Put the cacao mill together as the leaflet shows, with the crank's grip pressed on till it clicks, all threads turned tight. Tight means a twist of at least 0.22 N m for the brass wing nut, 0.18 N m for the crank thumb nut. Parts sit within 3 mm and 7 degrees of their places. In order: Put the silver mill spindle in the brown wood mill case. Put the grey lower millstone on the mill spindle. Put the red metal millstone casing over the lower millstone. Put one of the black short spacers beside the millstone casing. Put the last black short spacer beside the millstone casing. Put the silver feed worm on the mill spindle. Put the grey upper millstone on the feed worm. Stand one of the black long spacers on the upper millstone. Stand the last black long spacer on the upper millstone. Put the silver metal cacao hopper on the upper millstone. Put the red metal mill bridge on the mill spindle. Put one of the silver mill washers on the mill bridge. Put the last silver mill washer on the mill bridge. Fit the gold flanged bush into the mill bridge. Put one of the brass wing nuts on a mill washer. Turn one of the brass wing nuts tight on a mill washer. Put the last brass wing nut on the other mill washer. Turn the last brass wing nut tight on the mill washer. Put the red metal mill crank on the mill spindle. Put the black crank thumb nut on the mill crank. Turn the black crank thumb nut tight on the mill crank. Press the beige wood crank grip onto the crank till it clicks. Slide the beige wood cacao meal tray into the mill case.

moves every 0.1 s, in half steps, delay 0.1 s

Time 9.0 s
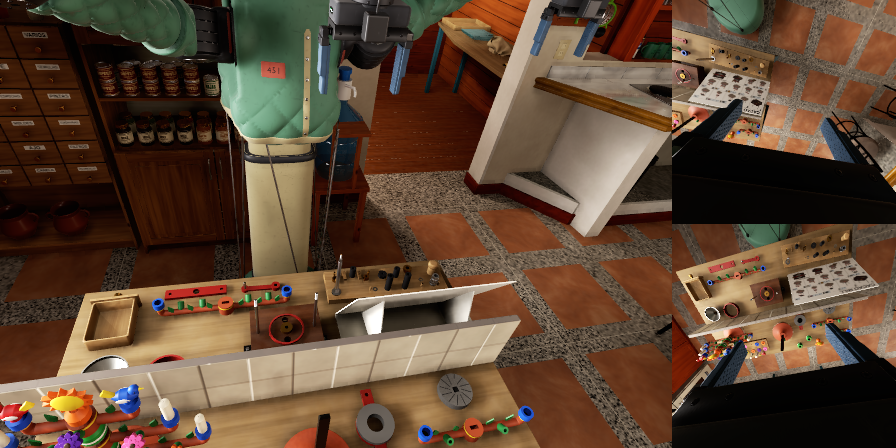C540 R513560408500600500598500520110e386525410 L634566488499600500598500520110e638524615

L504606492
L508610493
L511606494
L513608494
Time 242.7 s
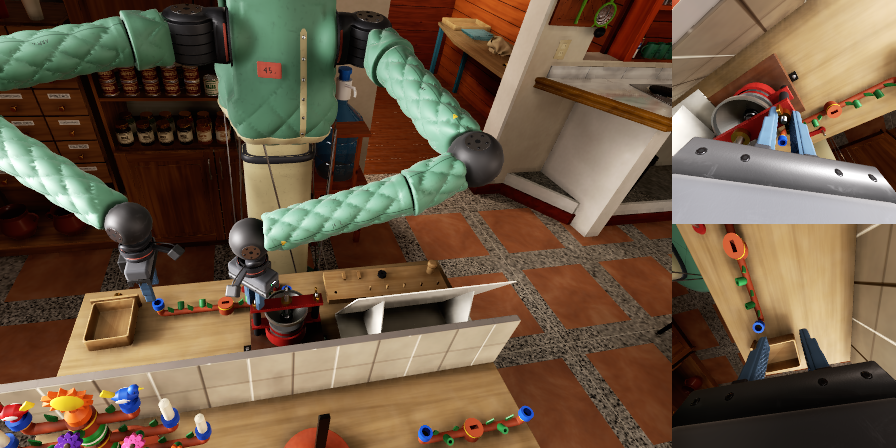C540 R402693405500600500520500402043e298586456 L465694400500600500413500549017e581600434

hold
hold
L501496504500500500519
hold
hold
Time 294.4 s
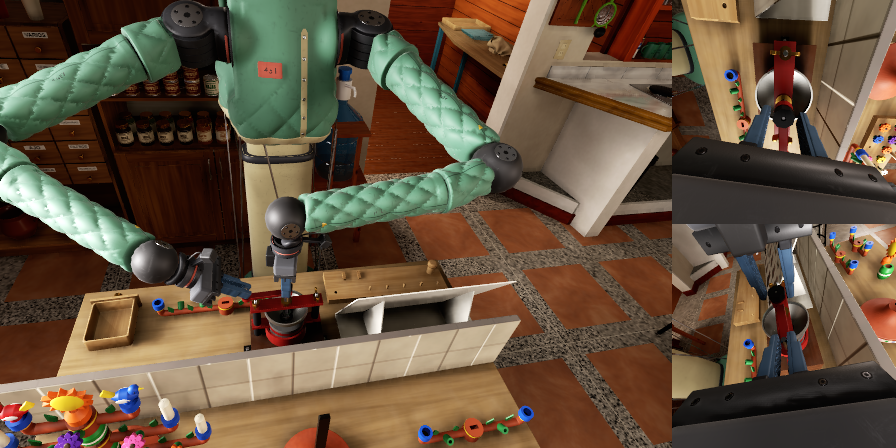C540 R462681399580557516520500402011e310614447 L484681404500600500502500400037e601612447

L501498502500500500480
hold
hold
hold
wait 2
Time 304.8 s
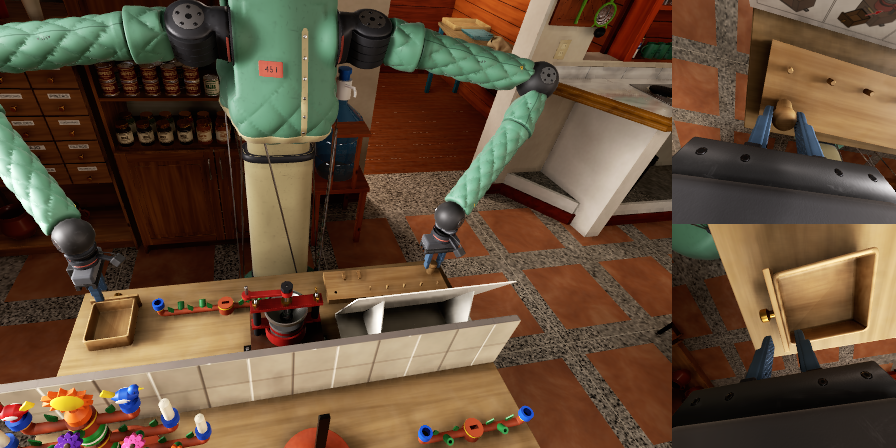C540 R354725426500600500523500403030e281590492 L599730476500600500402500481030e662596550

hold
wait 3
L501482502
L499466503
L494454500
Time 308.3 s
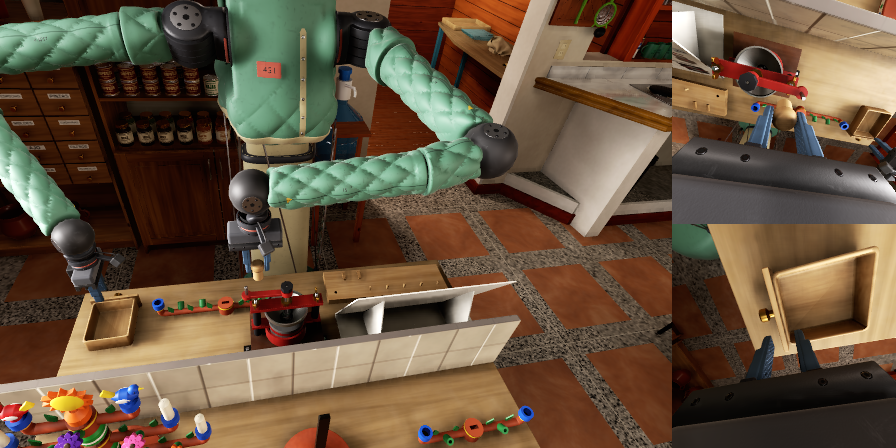C540 R353725425500600500523500403030e281589492 L464667404500600501402501481030e585596435

L475498489
L486496494
hold
hold
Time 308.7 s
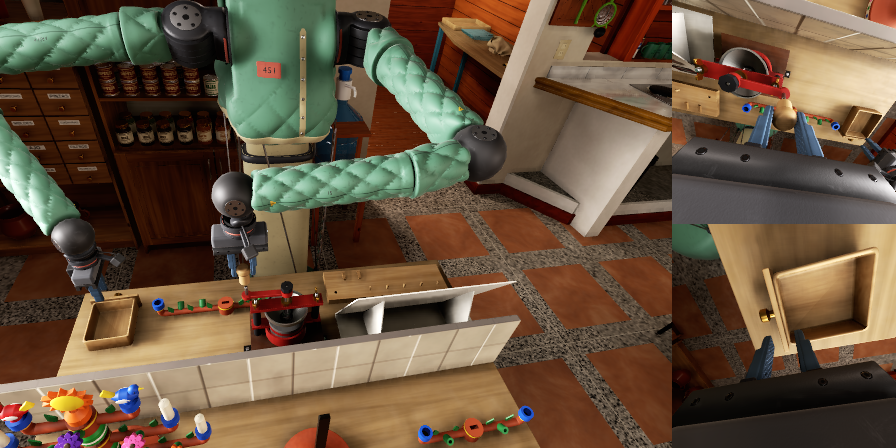C540 R353725426500600500523500403030e281590492 L459667401500600500402500481030e581595433

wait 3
L504498505
L506498504
hold
hold
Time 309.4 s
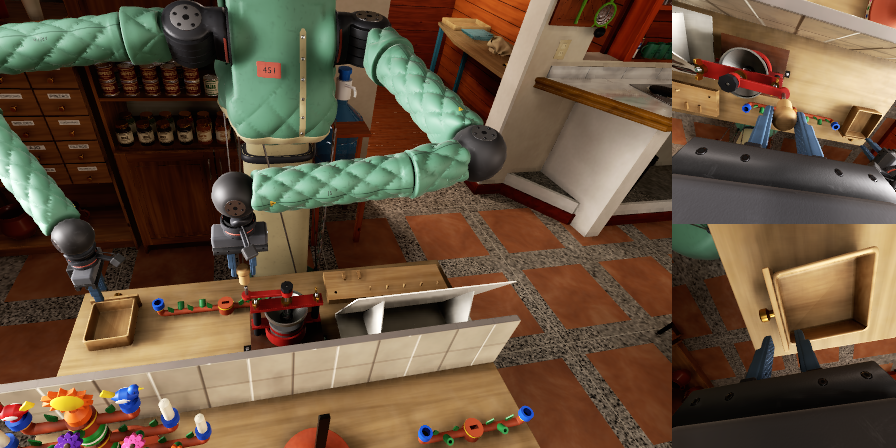C540 R353725426500600500523500403030e280590492 L460667401500600500402500481030e581596433

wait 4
L501498502
L503502501
L503506501
L504508499
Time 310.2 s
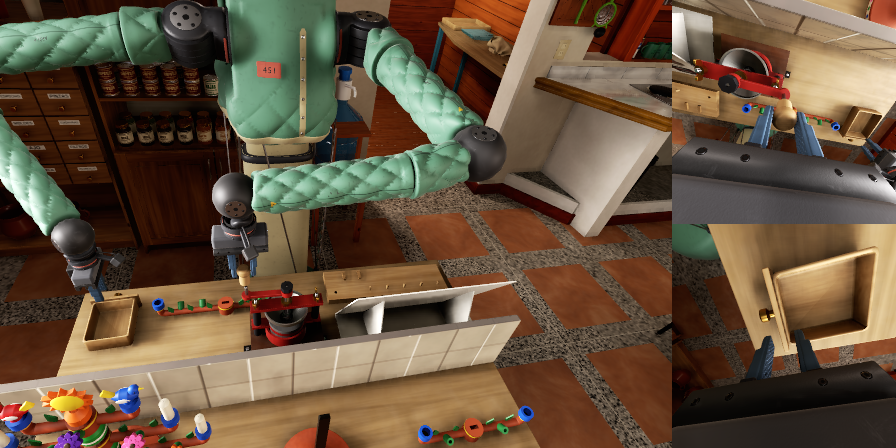C540 R353725426500600500523500403030e281590492 L460668401500600500402500481030e581596433

L504508499
L503508501
L503508501
L503508501
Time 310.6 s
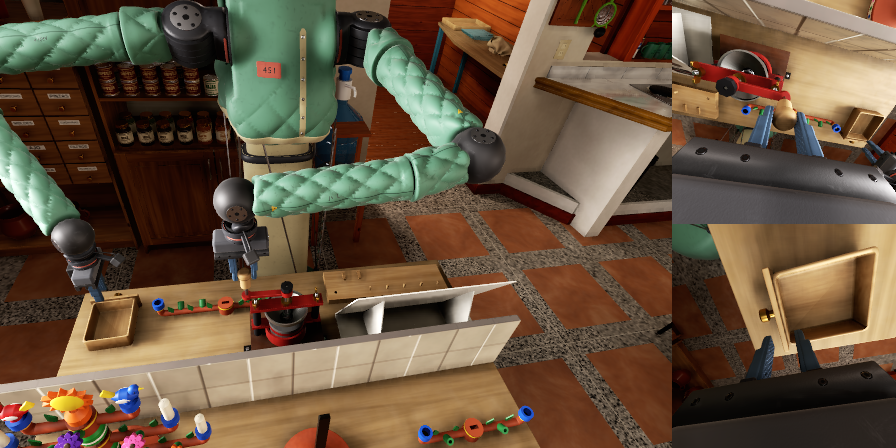C540 R353725426500600500523500403030e281590492 L460670400500600500402500481030e581597433

L503508501
L501508504
L501508504
L501508504
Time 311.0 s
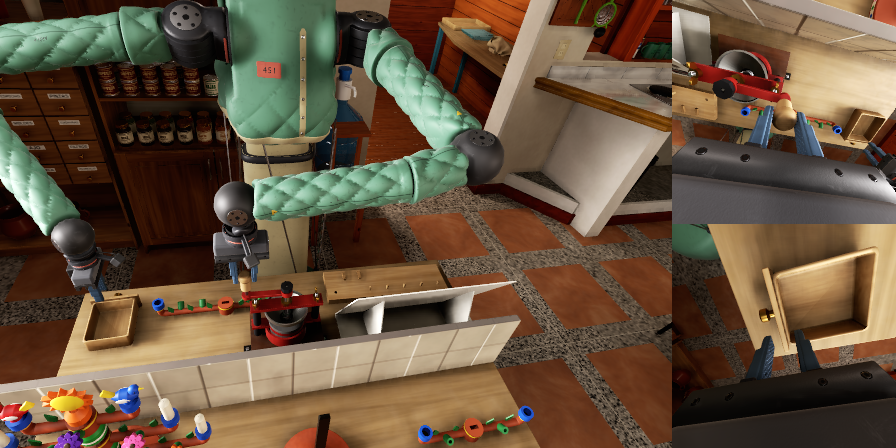C540 R353725426500600500523500403030e281590492 L460672400500600500402500481030e581599433

L503508501
L501508502
L501508504
L501506504
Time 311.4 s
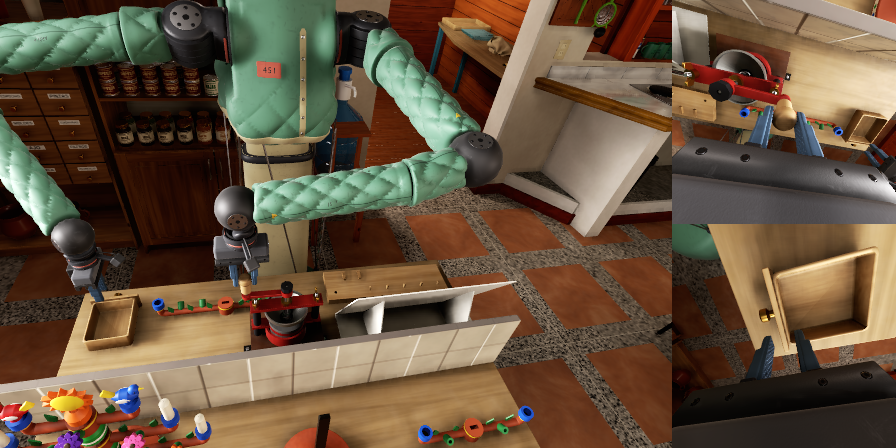C540 R353725426500600500523500403030e281590492 L460674400500600500402500481030e581600434

L503506503
L503508501
L503508501
L501508502
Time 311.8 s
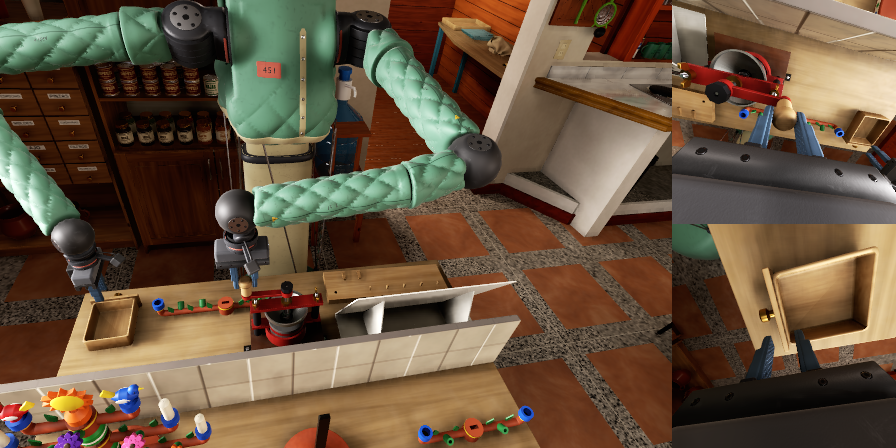C540 R353725426500600500523500403030e281590492 L460677400500600500402500481030e581601434

L501504504
hold
hold
hold
L503502503
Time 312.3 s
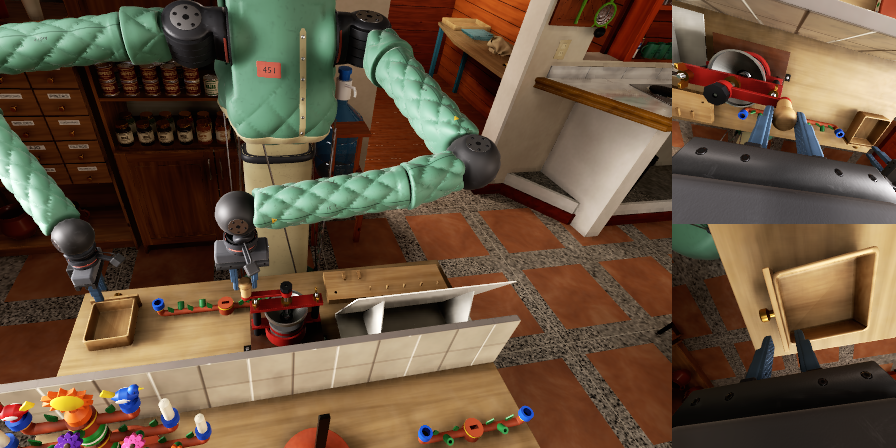C540 R353725426500600500523500403030e281590492 L460677400500600500402500481030e581602434

L503504503
L503508503
L503510503
hold
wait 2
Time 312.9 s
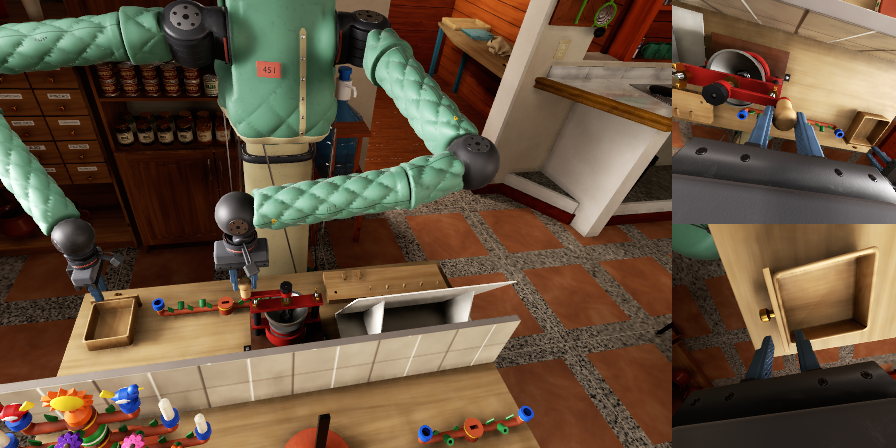C540 R353725426500600500523500403030e281590492 L460678400500600500402500481030e580602434

L506504504
L505500503
L506496500500496500500
L506492498499492498500
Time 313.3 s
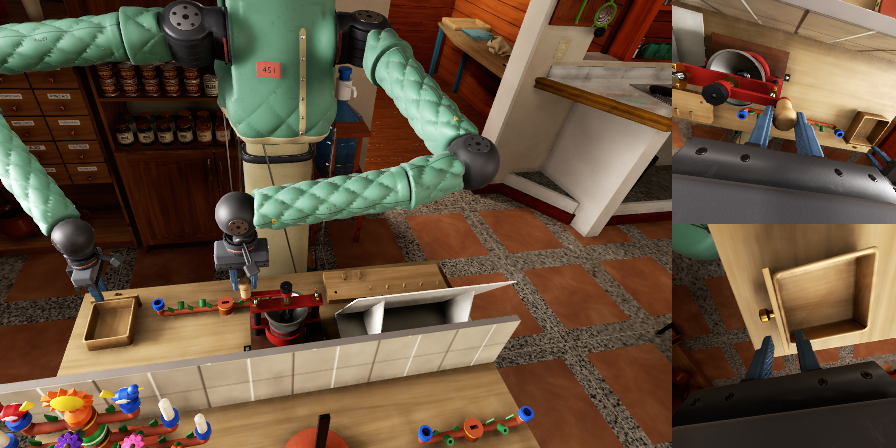C540 R353725426500600500523500403030e281590492 L460677400499600500402499480030e581602434

hold
L503492501
hold
hold
L501494504
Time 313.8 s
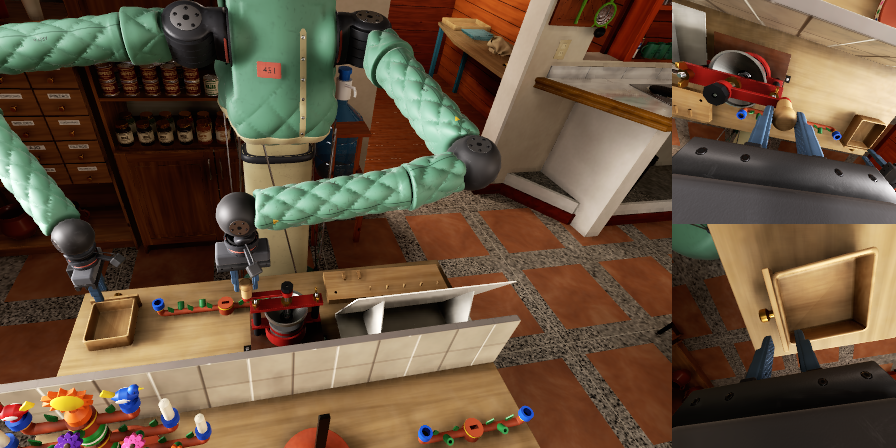C540 R353725426500600500523500403030e281589492 L460677399500600500403500477030e581602434

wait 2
L501496504
L501498504
L501498504500498500500
hold
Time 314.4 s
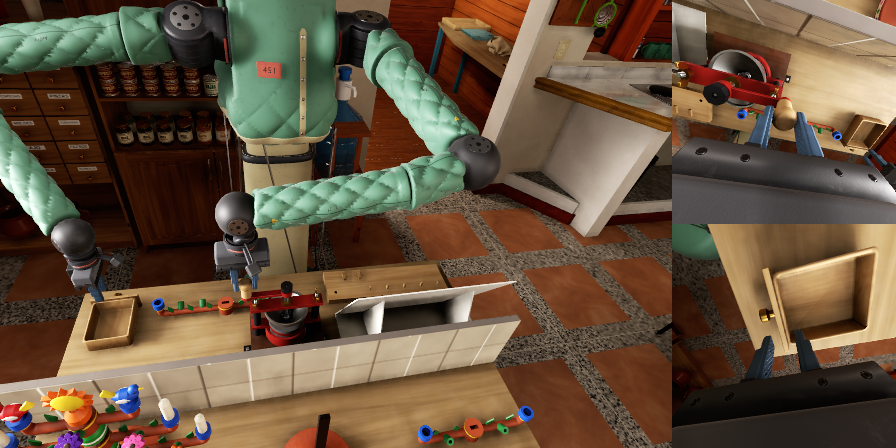C540 R353725426500600500523500403030e280589492 L460677399500600499403500477030e581602434

hold
L503498503500500500513
hold
hold
hold
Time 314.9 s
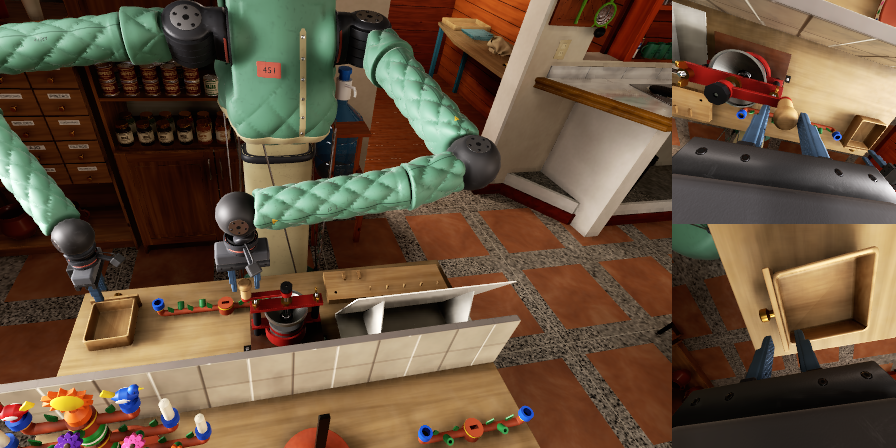C540 R353725426500600500523500403030e281590492 L460677400500600499403500477043e581602434

L501494502
L501480502
L501466502
L499462504500498500500
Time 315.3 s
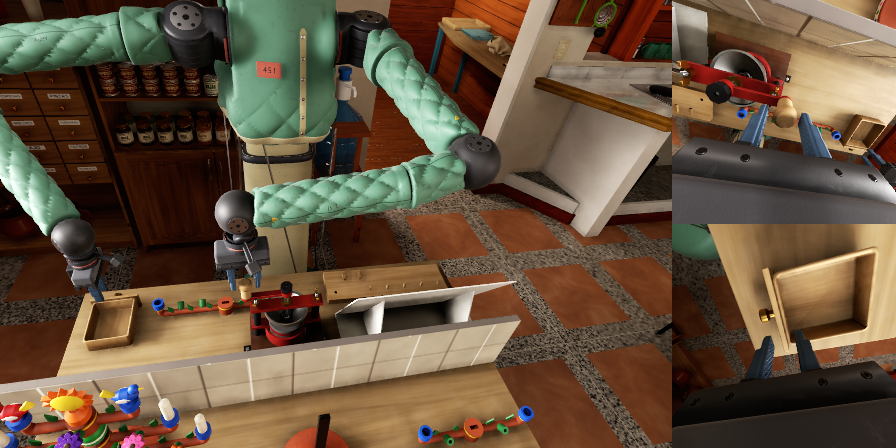C540 R353725426500600500523500403030e281590492 L460674399500600500403500477043e581600434

L499466509500494500500
L491468518500484500500e485490492
L482472529500470500520e478494490
L474502538500460500500e470516491
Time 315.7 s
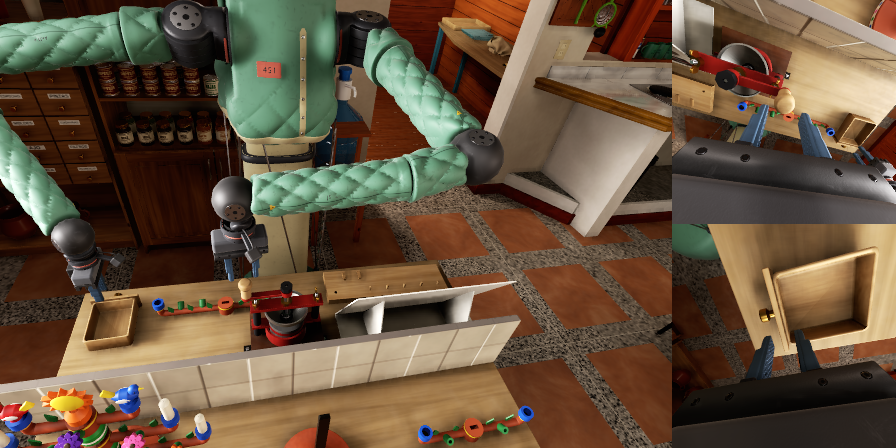C540 R353725426500600500523500403030e281589492 L458668402500600500406500465048e580597433

L470538543500454500500e469544495
L466568551500446500500e463560497
L463580556500440500500e463572501
L462600558500438500500e456586506
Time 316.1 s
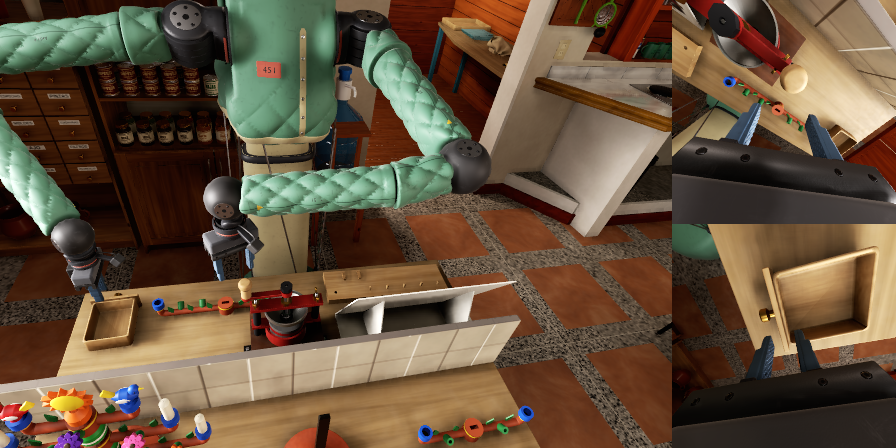C540 R353725426500600500523500403030e281590492 L451680412501600500426500433063e574608433

L460612559500436500500
L460620559498436501500
L460620559499436503500
L466614551499444503500
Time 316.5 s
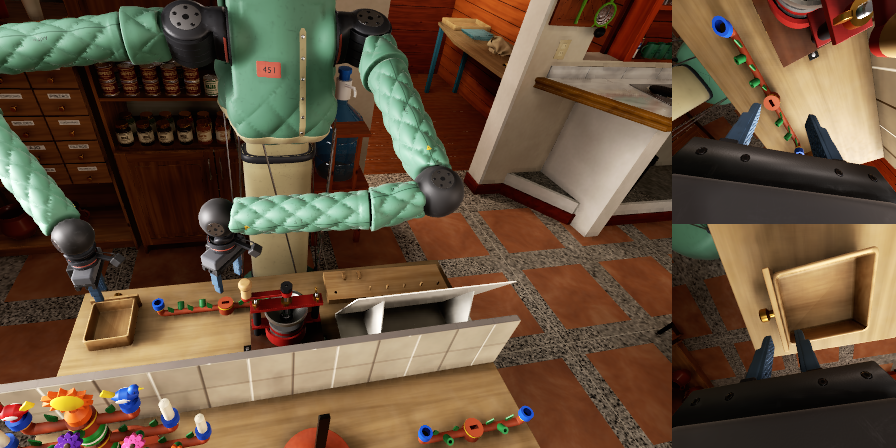C540 R353725426500600500523500403030e281589492 L443701422501600500457500410063e568623435

L470608545500452500500
L479580534500464500500
L485554526500474500500
L493536517498484501500
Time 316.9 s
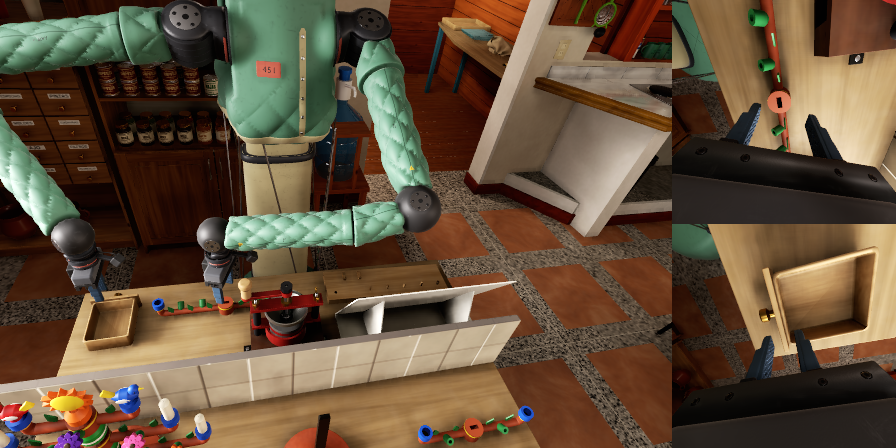C540 R353725426500600500523500403030e281590492 L437722431500600500490500401063e561644443

L495526510498492501500e485516505
L499512504
L501502502
hold
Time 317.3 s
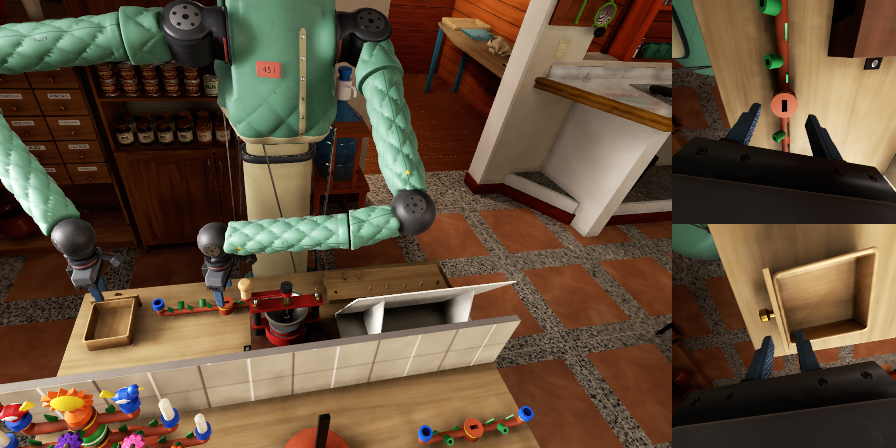C540 R353725426500600500523500403030e281590492 L436726432500600500493500400063e560646444

hold
hold
hold
L500496500
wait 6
L501518504
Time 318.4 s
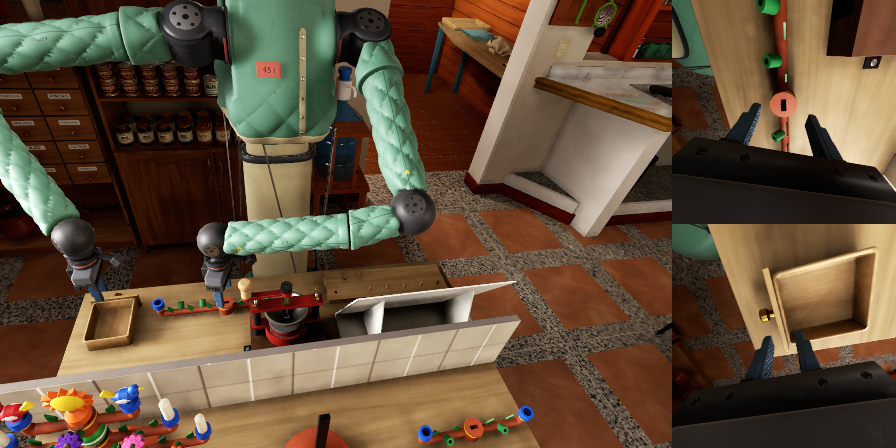C540 R353725426500600500523500403030e281590492 L436726431500600500493500400063e559646444

L501540504
L502552506
L503552503
L503542503
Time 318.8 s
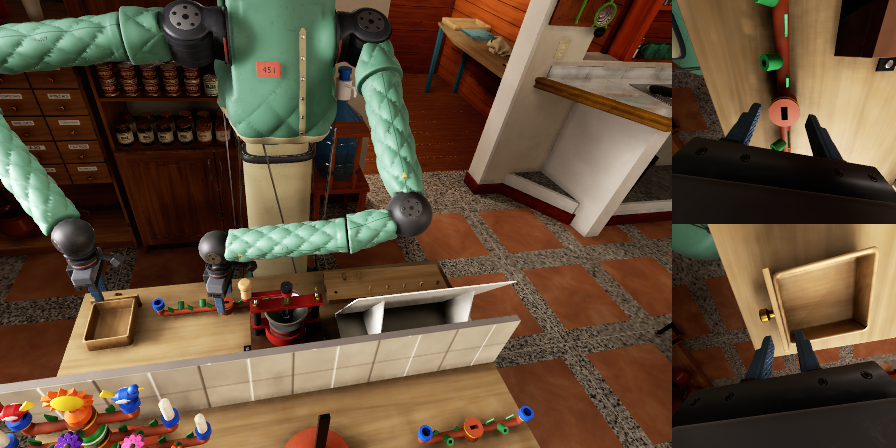C540 R353725426500600500523500403030e281590492 L436736432500600500493500400063e558651446

L503530501
L501514504
hold
hold
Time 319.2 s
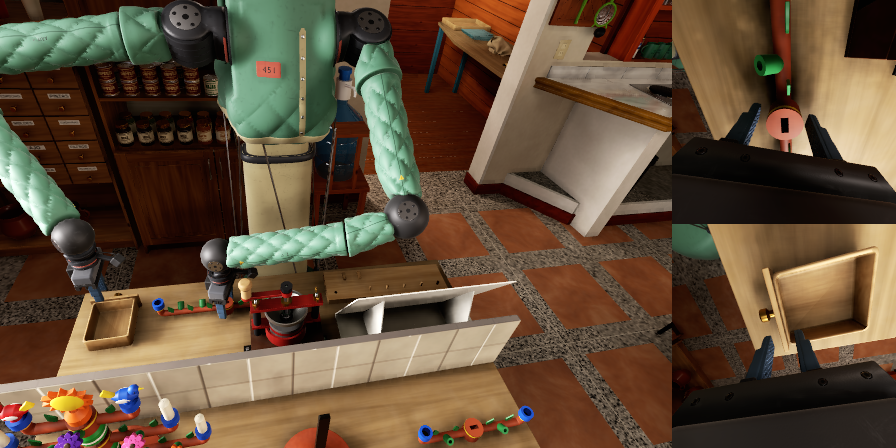C540 R353725426500600500523500403030e281590492 L436740432500600500493500400063e557653447

L503496501500500500475
hold
hold
hold
L501498502
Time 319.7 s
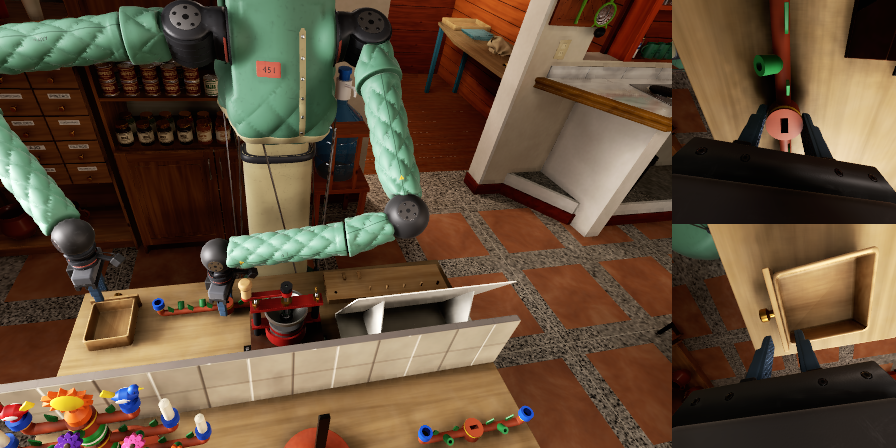C540 R353725426500600500523500403030e281590492 L437740432500600500493500400044e558653447

hold
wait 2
L489498499500484500500
L476498497500470500500
L467498496500462500500e459522505
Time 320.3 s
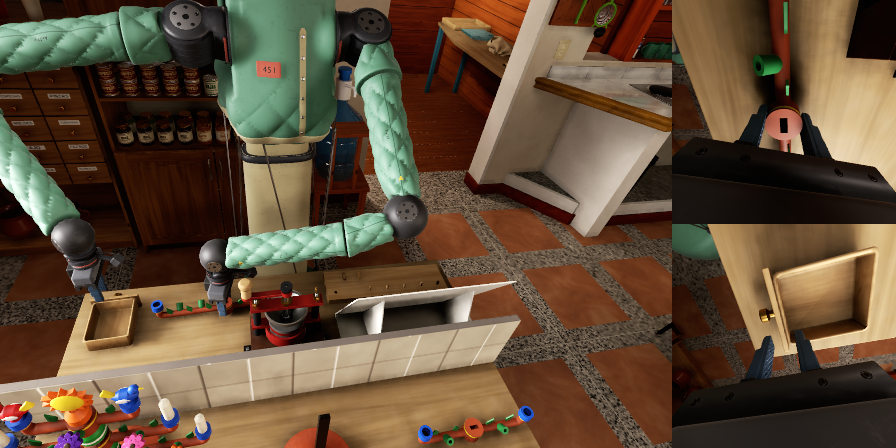C540 R353725426500600500523500403030e281590492 L434740431501600500504500400044e555655448

L465498495500460500500
L461498496500458500500
L463498495500456500500
L463498495498456501500
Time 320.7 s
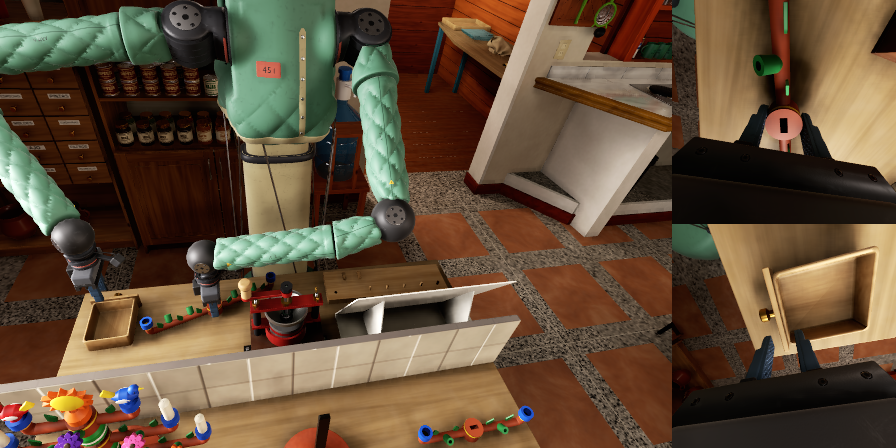C540 R353725426500600500523500403030e281590492 L427740430501600500530500405044e550658449

L465498495498458501500
L472498496500466500500
L479498498500474500500
L487498500500486500500
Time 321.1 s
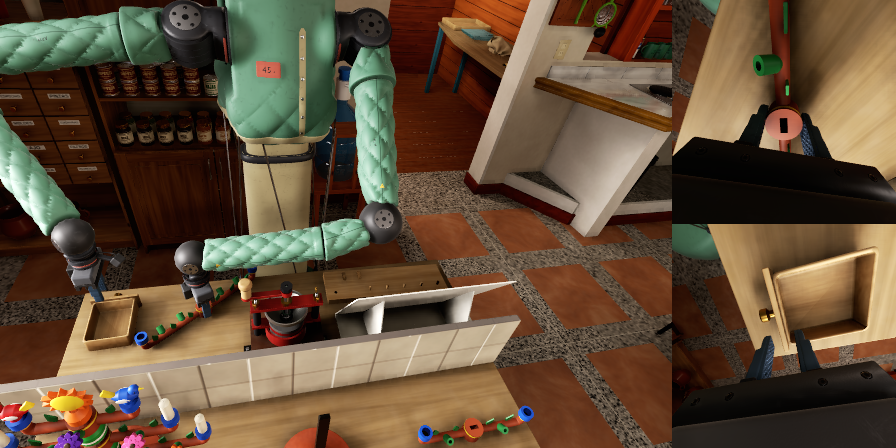C540 R353725426500600500523500403030e281590492 L420740428501600500557500418044e542665453

hold
hold
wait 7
R503496503
hold
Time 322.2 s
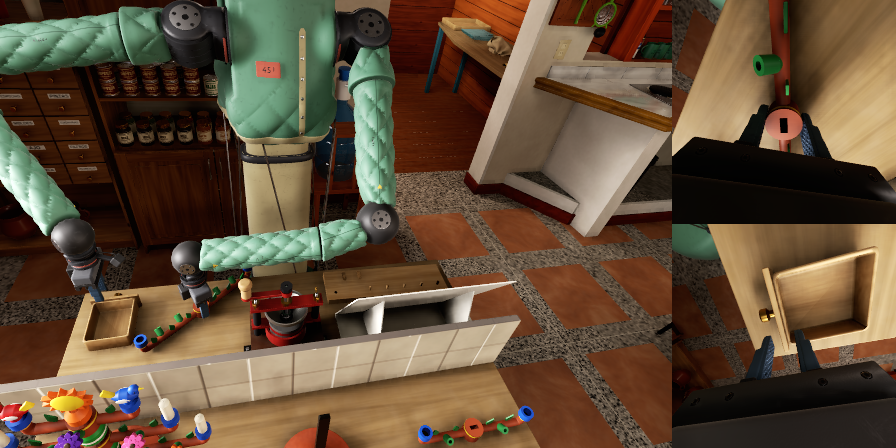C540 R353725426500600500523500403030e281590492 L419740428500600500559500419044e542665453

hold
hold
R503516503 L503498501500500500517
R504536505
R504550505
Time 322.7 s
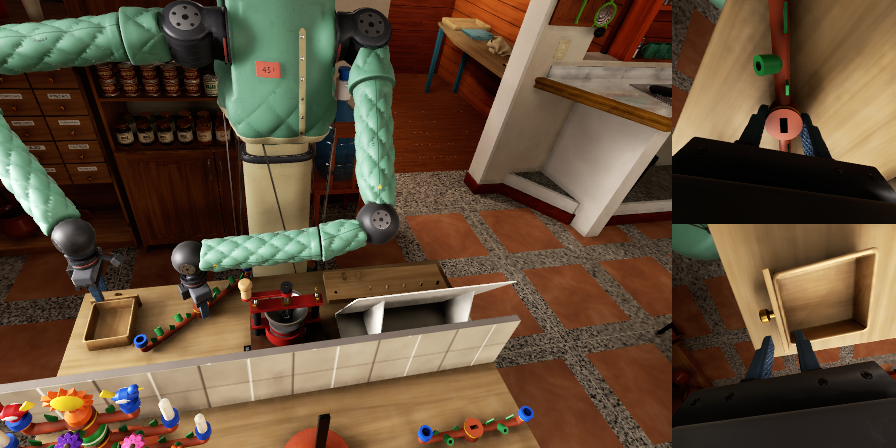C540 R354727426500600500523500403030e281592490 L419740428500600500559500419053e542665453

R501548502e514524466 L501496502
R503536501500500500500
R501520502
R501508504
